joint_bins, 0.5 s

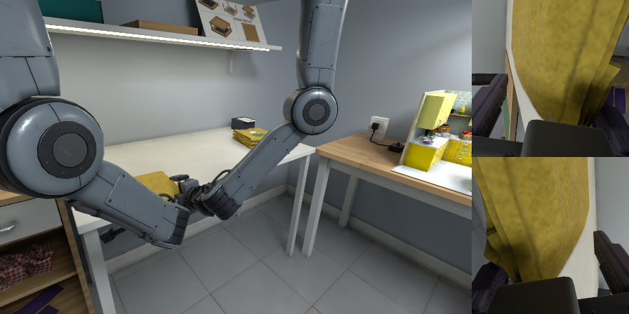R joints -9 1 -52 53 52 13 -60, 359 -76 1, 94 1 -35, 35 1 94, 94. L joints -6 2 -59 49 58 9 -54, 359 78 0, 94 1 -34, -34 0 -94, 94. Torso joints 706. Base. Camera -282 215 417, 71 -60 -38, -63 -77 5

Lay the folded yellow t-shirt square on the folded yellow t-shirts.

122 135 124 145 131 122 123 193 122 135 124 146 131 121 121 191 128 128 128 128
